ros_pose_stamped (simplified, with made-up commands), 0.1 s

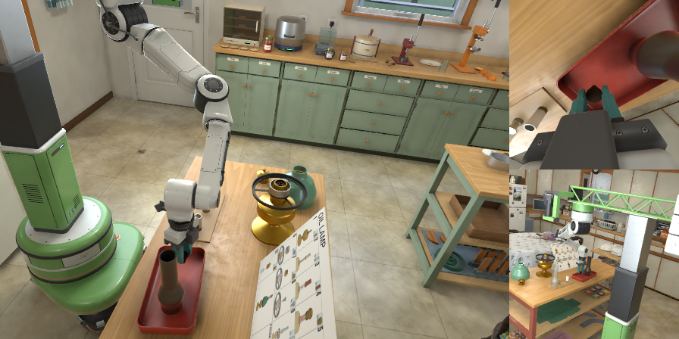R 604 -447 74, 0 0 -100, -40 -92 0, 30. Base. Camera 783 -1097 840, 0 83 -56, 99 6 9
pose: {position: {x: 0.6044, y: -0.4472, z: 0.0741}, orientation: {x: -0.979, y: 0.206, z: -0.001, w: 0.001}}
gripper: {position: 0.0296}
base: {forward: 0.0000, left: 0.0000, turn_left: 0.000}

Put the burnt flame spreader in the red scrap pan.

pose: {position: {x: 0.6045, y: -0.4473, z: 0.0558}, orientation: {x: -0.979, y: 0.205, z: -0.002, w: 0.000}}
gripper: {position: 0.0232}
base: {forward: 0.0002, left: 0.0001, turn_left: 0.000}
